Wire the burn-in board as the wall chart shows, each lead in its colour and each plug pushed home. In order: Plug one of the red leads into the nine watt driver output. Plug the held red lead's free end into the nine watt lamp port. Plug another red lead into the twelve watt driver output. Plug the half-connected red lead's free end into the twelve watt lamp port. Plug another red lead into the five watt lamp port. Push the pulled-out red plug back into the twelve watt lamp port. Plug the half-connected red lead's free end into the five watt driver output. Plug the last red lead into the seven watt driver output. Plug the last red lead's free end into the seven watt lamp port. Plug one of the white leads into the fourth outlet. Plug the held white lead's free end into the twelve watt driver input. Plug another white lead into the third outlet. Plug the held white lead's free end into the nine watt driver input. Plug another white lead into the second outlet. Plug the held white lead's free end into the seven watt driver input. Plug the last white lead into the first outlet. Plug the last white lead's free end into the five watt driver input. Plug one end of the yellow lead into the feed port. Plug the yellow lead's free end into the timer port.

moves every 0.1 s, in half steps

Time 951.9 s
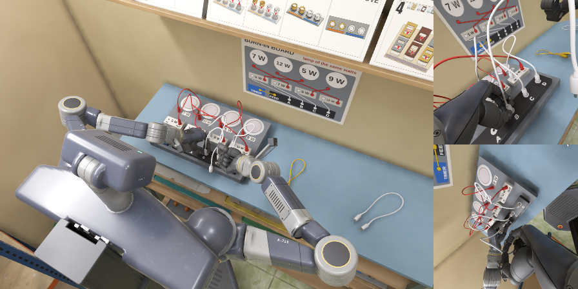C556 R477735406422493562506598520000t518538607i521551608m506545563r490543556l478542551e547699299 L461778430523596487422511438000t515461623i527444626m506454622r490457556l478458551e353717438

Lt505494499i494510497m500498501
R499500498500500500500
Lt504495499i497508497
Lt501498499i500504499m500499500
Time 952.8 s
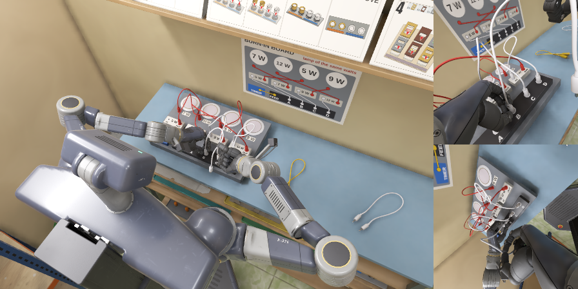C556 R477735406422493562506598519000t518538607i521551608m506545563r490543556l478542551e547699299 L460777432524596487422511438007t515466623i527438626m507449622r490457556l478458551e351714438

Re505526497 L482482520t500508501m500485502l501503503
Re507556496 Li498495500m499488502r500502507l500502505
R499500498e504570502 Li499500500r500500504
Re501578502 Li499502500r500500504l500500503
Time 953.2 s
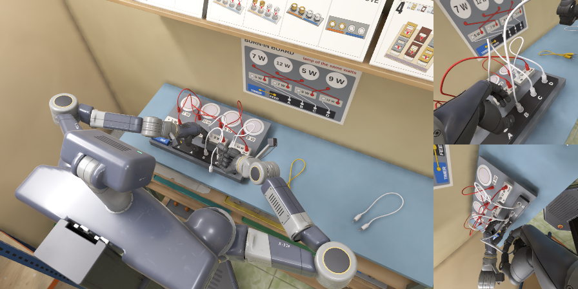C556 R477735406422493562506598519000t518538607i521551608m506545563r490543556l478542551e547709299 L458775434524596487422511438026t515473624i524431626m506434625r490459562l478461556e349711437

Re498580504 Lm500499500
Re493582509 L497500499r500500502l501500502
Re488588514 Lr500500502
Re483588518 Ll500500502
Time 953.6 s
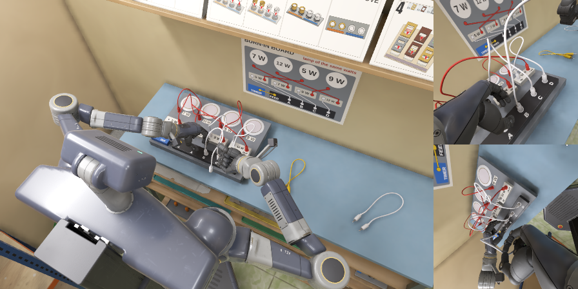C556 R477735406422493562506598519000t518538607i521551608m506545563r490543556l478542551e546728300 L457775435524596487422511438026t515474624i524432625m506433625r490459565l479461558e349710437

Re479584520 Lr500501501
Re473582525 Ll500500501
Re468582529
Re464578533
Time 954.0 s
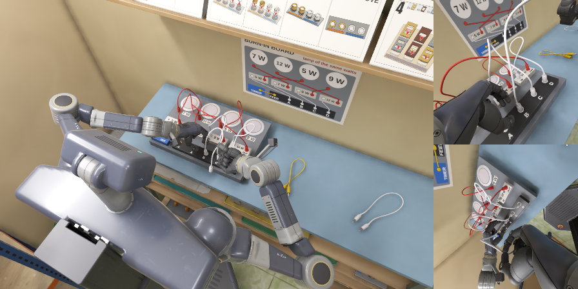C556 R477735406422493562506598519000t518538607i521551608m506545563r490543556l478542551e540747305 L457775435524596487422511438026t515474624i524432625m506433625r490460566l478461560e349710437

Re459574536
Re455568538
Re452562541
Re451556543
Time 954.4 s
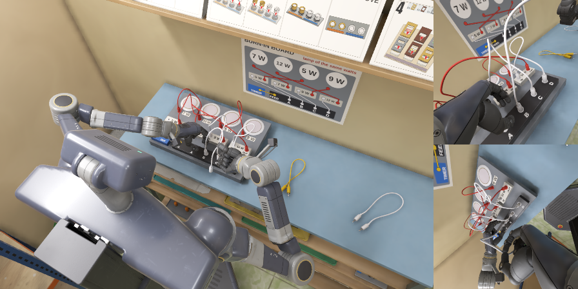C556 R477735406422493562506598519000t518538607i521551608m506545563r490543556l478542551e530762313 L457775435524596487422511438026t515474624i524432625m506433625r490460566l479461560e349710437

Re451550543
Re451542543
R499498498e450536542
Re452530541
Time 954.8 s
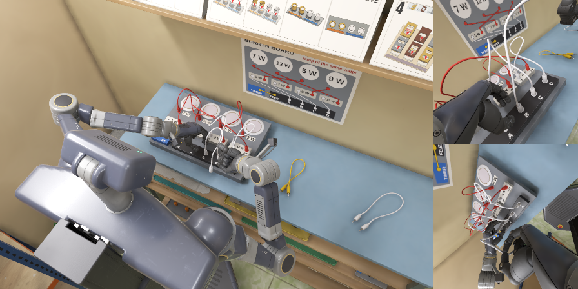C556 R477735406422493562506598519000t518538607i521551608m506545563r490543556l478542551e519773322 L457775435524596487422511438026t515474624i524432625m506433625r490460566l479461560e349710437

Re454526540
Re455522538
Re458518535
Re460514534
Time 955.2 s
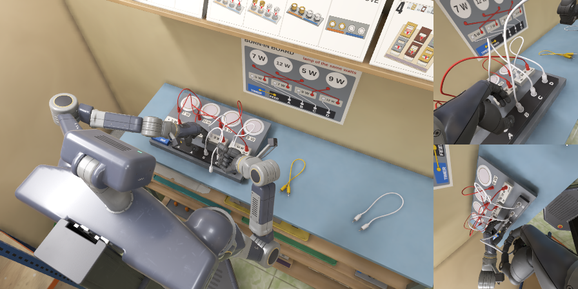C556 R477735406422493562506598519000t518538607i521551608m506545563r490543556l478542551e508778330 L457775435524596487422511438026t515474624i524432625m506433625r490460566l479461560e349710437

Re461512533
R499500498e472508524 L495488499e497484499
Re488502512 L486468499e489460493
R496498500 L475464485499498498500e474464483
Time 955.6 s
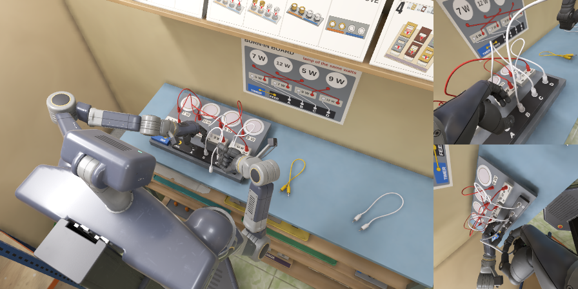C556 R477735407422493562506598519000t518538607i521551608m506545563r490543556l478542551e502779335 L456772435524596487422511438026t515474624i524432625m506433625r490460566l479461560e347706436

R488498507 L462478464497496499500
R477496516500498500500 L450486463492488495500
R469494526 L440484482485476490500
R459494536500496500500 L435478504479468489500
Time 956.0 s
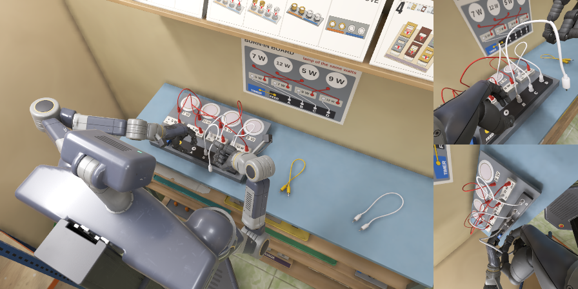C556 R474734409422493562506598519000t518538607i521551608m506545563r490543556l478542551e503779338 L447768429528595485427510432026t515474624i524432625m506433625r490460566l479461560e335706427

R451494546500496500500 L433476521477464488500e431478427
R442494551500496500500 L442478528477464488500e445474433
R436492557500496500500 L454480525480470491500e461478447
R436492557502496499500 L470486516487482494500e476484463
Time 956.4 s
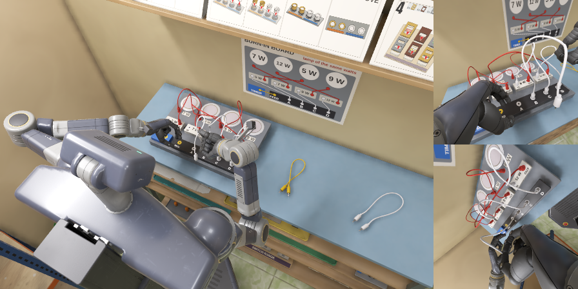C556 R462733420419493559505598519000t518538607i521551608m506545563r490543556l478542551e503775347 L434763434541589478449503414026t515474624i524432625m506433625r490460566l479461560e322702412

R442492551502496499500e487484548 L485494507493492497500e490492483
R453494542500496500500 Le498498497
R464494533
R476496522501498502500
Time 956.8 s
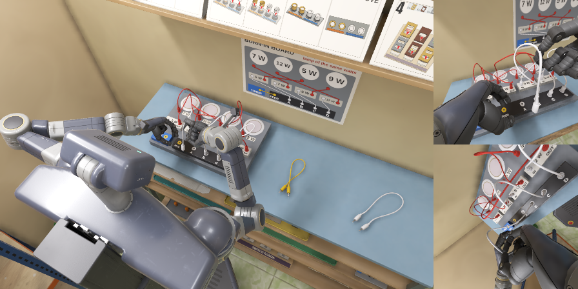C556 R448732433417493556505598520000t518538607i521551608m506545563r490543556l478542551e501771356 L431761436544587477454500411026t515474624i524432625m506433625r490460566l479461560e320701410

R484496512
R490498503500500500500
hold
hold
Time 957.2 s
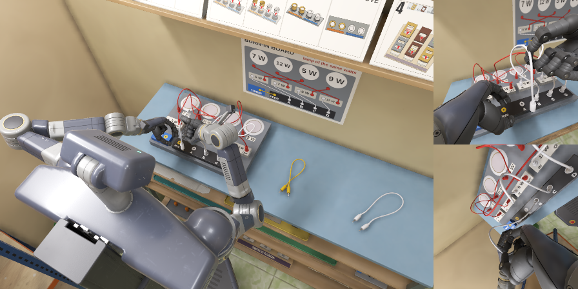C556 R446731435417493555505598520000t518538607i521551608m506545563r490543556l478542551e501770358 L431761435544587477454500411026t515474624i524432625m506433625r490460566l479461560e320701410

hold
hold
hold
R505498497 L502498496
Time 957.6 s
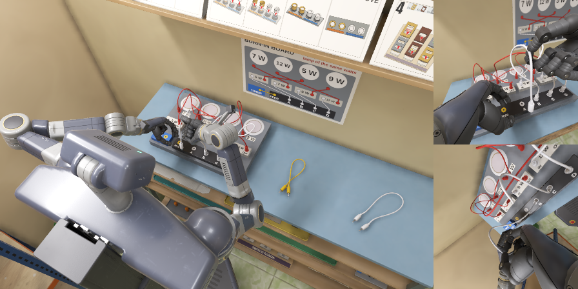C556 R446732435417493555505598520000t518538607i521551608m506545563r490543556l478542551e501770358 L431761435544587477454500411026t515474624i524432625m506433625r490460566l479461560e320701410

hold
hold
hold
L508488486494500506500t500498500i500501500m500501500
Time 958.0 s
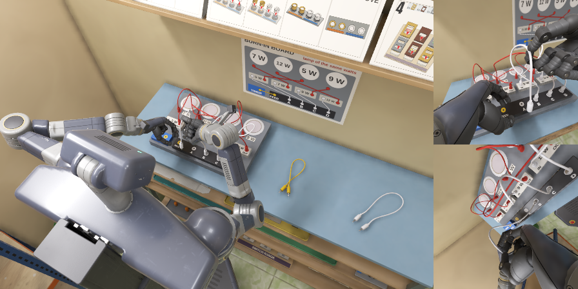C556 R447731435417493556505598520000t518538607i521551608m506545563r490543556l478542551e501770358 L431761435544587477454500411026t515474624i524432625m506433625r490460566l479461560e321701410

L517480474488498512500t501493498i499503499m500503499r500500498l500500498
L525480471490498511500t500498500i500501500m500501500r499500500l501500500
L522486475493500509500t500501500r500500501e531486533
L512492486t499503501r500500501l500500501e519498519
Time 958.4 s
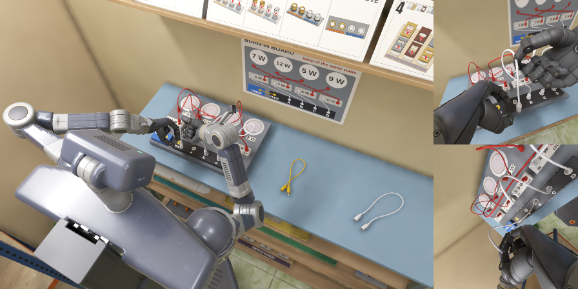C556 R447731435417493556505598520000t518538607i521551608m506545563r490543556l478542551e501770358 L435758430538588471455490411022t515471624i524434625m506434625r490460566l479461559e327695417

L503496493498500501500e504506507
hold
hold
L504502500499502503500
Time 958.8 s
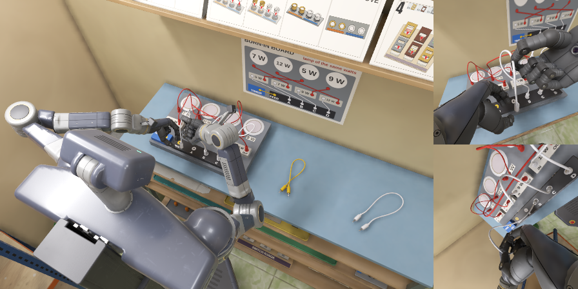C556 R446731435417493555505598520000t518538607i521551608m506545563r490543556l478542551e501770358 L436757429537588470455489411023t515472624i524434625m506434625r490460566l478461560e327696417

L511502498t501495499i500502499m500502499r500500499
L517500494t500498500i500502500m500502500r500499500
L522500487t500496500r500500499
L520500486t501493498i499503499m500503499r500500498l501499498
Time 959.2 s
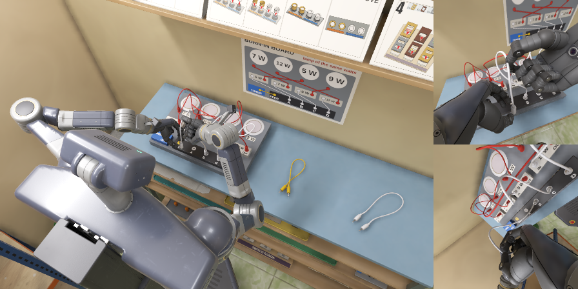C556 R447731435417493556505598520000t518538607i521551608m506545563r490543556l478542551e501770358 L439758428536588469455488412019t515470624i524435625m506436625r490460566l478461560e331696422

L514500489t500501500i500499500m500499500r500500501l501500500
Li500500501m500499501r500500501
hold
Lt500502501
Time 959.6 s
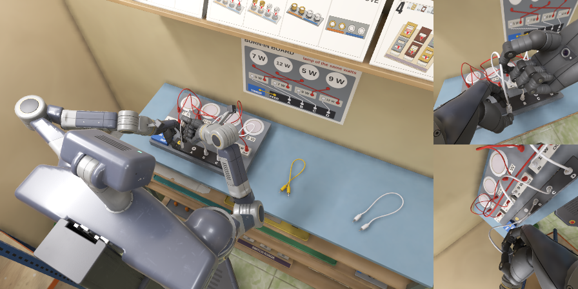C556 R447731435417493556505598520000t518538607i521551608m506545563r490543556l478542551e501770358 L441758427536588469455488412019t515470624i524435626m506435625r490460566l479461559e333696423

Lt500497501i500506500m500505500
Li500507500m500506500
Lt500495500i500507500m500506500
Lt500494500i500507500m500506500
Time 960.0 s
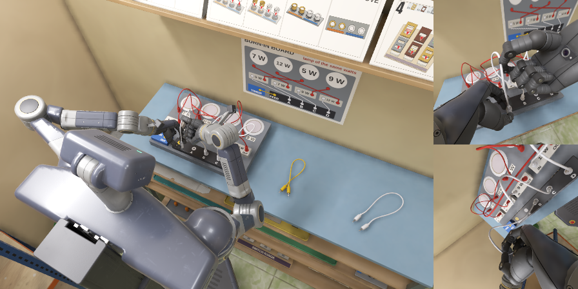C556 R447731435417493556505598520000t518538607i521551608m506545563r490543556l478542551e501770358 L441758427536588469455488412010t515467625i524442626m506441626r490460566l479461560e333696423

Lt500494500i500507500m500506500
Lt500500499i500502499m500506500
Lt501495498i499506498m500501499
Lt501489497i498507497m500502498r500500499l500500499
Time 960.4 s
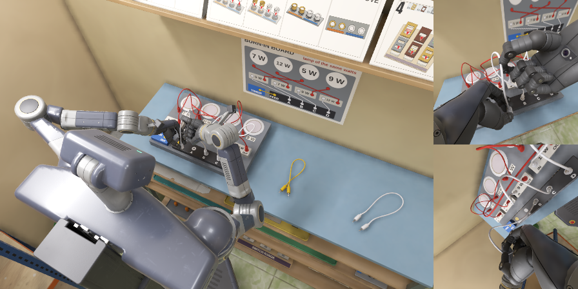C556 R446731435417493556505598520000t518538607i521551608m506545563r490543556l478542551e501770358 L441758427536588469455488412006t515467625i525445626m506446626r490460566l479461560e333696423

Lt502484495i498508497m500503497r500500497l500500497
Lt502485496
Li498509497m500505497r500500497l501500497
Lt502489497i498508497m499505498r500500497l501499497
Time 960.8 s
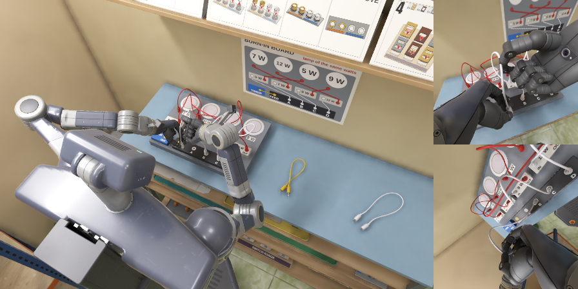C556 R447731435417493556505598520000t518538607i521551608m506545563r490543556l478542551e501770358 L441758427536588469455488412004t514464625i525444626m507445625r490460563l479461557e333696423

hold
Lr500500497l500500498
Lt503489497m500504498l500500498
Rt500506497i499495497m500500501r500500501 Lr500499497l500500498
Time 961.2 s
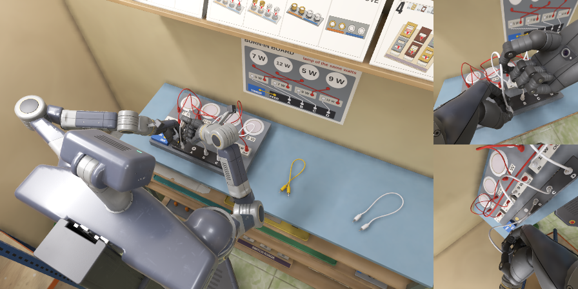C556 R446731435417493556505598520000t518538607i521551608m506545563r490543556l478542551e501770358 L441758427536588469455488412004t514464625i525444626m506446625r490460559l479460554e333696423

Rt499494502i498506501m500499505r500499502l501498502
Rt498481504i497524503m500499509r500499505l501498506
Rt498477503i496528502m500501507r500498505l501498507 Li497509497m500502499r499499499l500499499
Rm500500506
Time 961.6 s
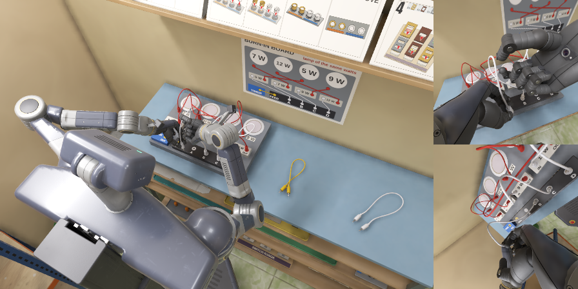C556 R447731435417493556505598520013t517527610i518566611m507544570r490542560l479540555e501770358 L441758427536588469455488412004t515464625i525444626m506446625r490459557l479460552e333696423

Rt499490500r500500502
Rt499496499r500500502l500500502 Lr500499499l500499499
Rt500498499m500500501l500500501 Lt501489496m500503498
Rr500500502
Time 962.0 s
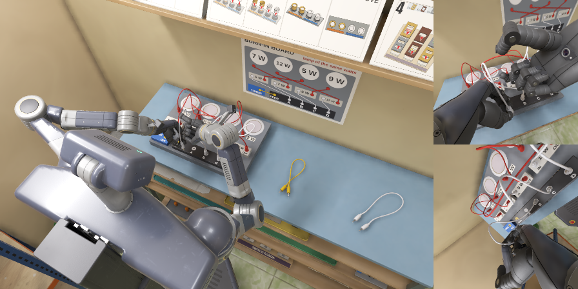C556 R447731435417493556505598520033t515513610i515580610m506544574r490541563l478539559e501770358 L441758427536588469455488412004t514464625i525444627m506446625r490458556l478459551e333696423

R501500495r500500502
R515502486
R538508475r500499501
R557512463r500499501
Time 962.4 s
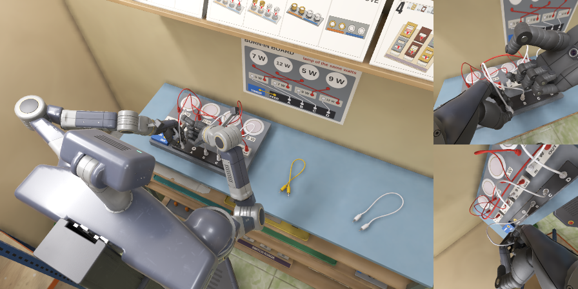C556 R450732432417493556505598520033t516513609i515580610m506544574r490541565l479539559e501772355 L441758427536588469455488412003t514464624i525444626m506446624r490458556l478458551e333696423

R568518454
R563516457
R546510468
R528506481
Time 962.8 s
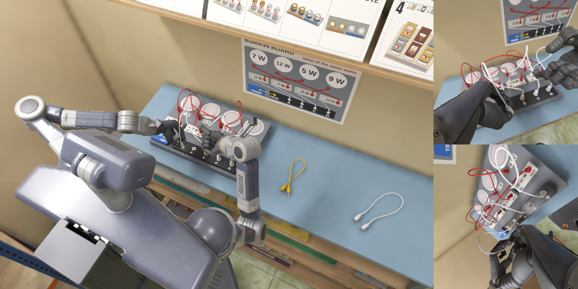C556 R463736424417493556505598520033t516513609i515580610m506544574r490540566l479539559e502776346 L441758427536588469454488412003t513464624i525444626m506446624r490458556l478458551e333696423

hold
hold
hold
hold
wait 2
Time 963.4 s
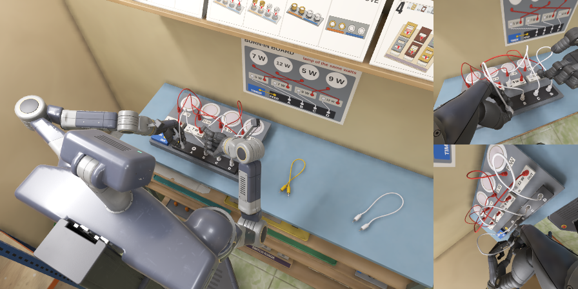C556 R465736423417493555505598520033t516513609i515580610m506544574r490540566l479539559e502776345 L441758427536588469455488412003t513464624i525444626m506446624r490458556l478458551e333696423

hold
R511498491505496497500 L499502498
R526498485511492491500t501504497i501496497 L496508500503498501500
R549498473517488482500t502512497i502488498 L485524507509496504500
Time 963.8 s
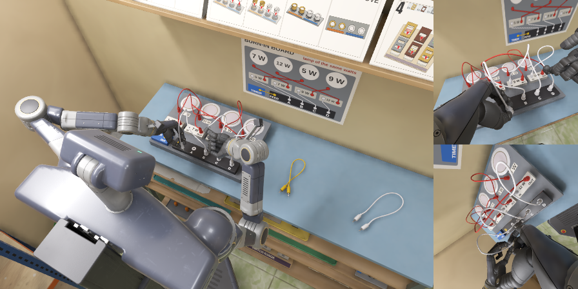C556 R468736421415494553508597524032t516514609i516579609m506544574r490540566l479539559e503777344 L440759428536588470455488411003t513464624i525444626m506446624r490458556l478458551e332697423

R571498462525482476500t501512498 L475540513516494504500
R589496454531476467500t501511499i501488500e541490468 L470542527522492505500e483532491
R597496448535474460500t500507500i500495500e565480454 L467536543526490505500e485532490
R602498445534472459500i501495500e578470439 L481520558525492506500
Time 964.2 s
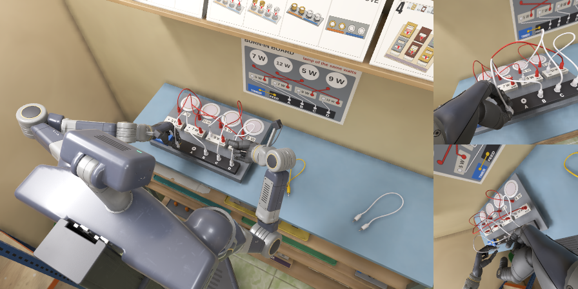C556 R489736410407508536526582550010t517529607i517565608m507544574r490540566l479539559e512774337 L433769437534594489461503408003t513464624i525444626m506446624r490458556l478458551e329704421

R602500445531472458500t500504500e579462429 L499506568519494505500
R603510447530472456500t500495499i501496499e571458420 L519500570511496503500
R604520451529472455500t501498500i500499500e562454416 L531500570505498501500
R608530458526472454500t501499499i500499499e545458431 L536498567
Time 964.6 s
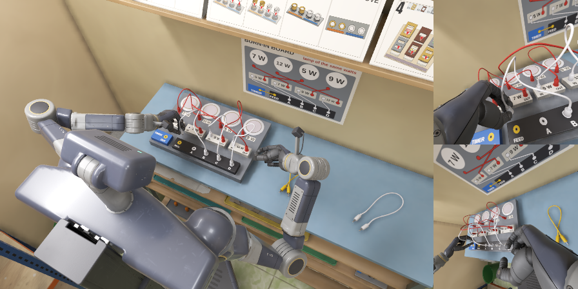C556 R509740399407530521536561571010t517527606i518562608m507544574r490540566l479539559e527765319 L437769451532595496463509407003t513464624i525444626m506446624r490458556l478458551e334705426

R612538465525472452500t500504499i500497499m500500499r500500499l500500499e534458444 L534500561
R613542474524472451500t500503500i499500500m499500500r499500500l501500500e528462462 L526508547t503490497m500503499r500499500
R615544478521472450500t500502499i500498499e525468483 L518516534
R614544480518472449500t500501501i500502501m500500501r500500501l500500501e524470493 L509516518
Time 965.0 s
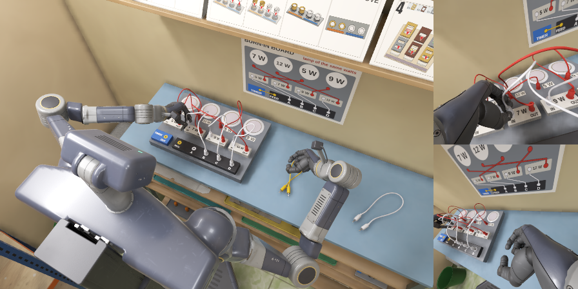C556 R539752392423563509535530589006t518531606i518560607m506544574r490540566l479539559e534757311 L444772463531595497463509407003t514464624i525444626m506446625r490457556l478458551e341705432

R614544480517474447500 L503512505
R614544480515474447500
R612544481512472446500
R612544481509472445500e520468502
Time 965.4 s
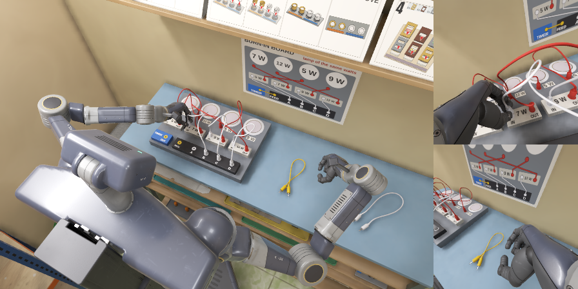C556 R567763388452588503523509597006t518532607i518562608m506544574r490540566l478539560e539751310 L444773463532595497463509407003t514464624i525444626m506446625r490457556l478458551e342707432

R612546481509474445500e516474504
R609546483505474446500e511484514
R601546486504474449500e510486517
R582542488502478457500
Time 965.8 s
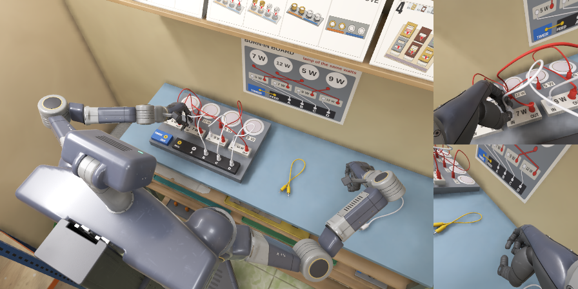C556 R589772384484599501507500600006t518532607i518562608m506544574r490540566l478539560e542746312 L444773463532595497463509407003t514464624i525444626m506446625r490457556l478458551e342707432

R559538490499486468500
R532526495500492481500
R513514499501496490500 L497500499
hold
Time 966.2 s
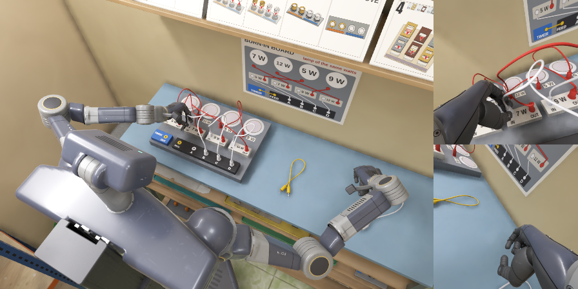C556 R599779382500600500499500600006t518532607i518562608m506544574r490540566l478539560e542745313 L444773463532595497463509407003t514464624i525444626m506447625r490457556l478458551e342707432

R497500499
hold
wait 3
R497498502 L497498499
L496498500
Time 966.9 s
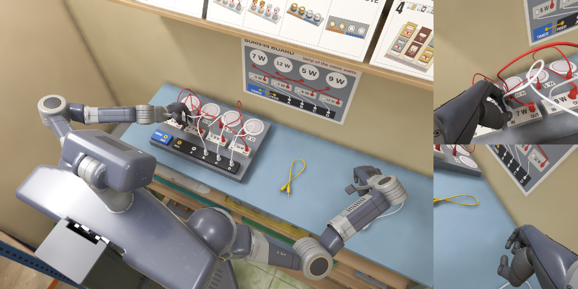C556 R599779383500600500499500600006t518532607i518562608m506544574r490540566l478539560e542746313 L444773464532595497463509407003t514464624i525444626m506446625r490457556l478458551e342707432

hold
hold
hold
R497498499 L497504499505500504500
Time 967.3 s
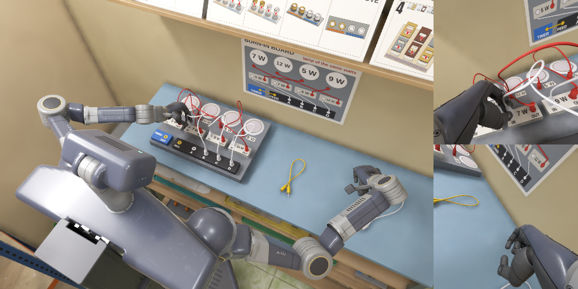C556 R599779383500600500499500600006t518532607i518562608m506544574r490540566l478539560e542746313 L444773464531595497463510407003t514464624i525444626m506447625r490457556l478458551e341707432

L496506500509500507500t501490497
L496508498506500506500t502490497
L497510499505498504500
L497510499
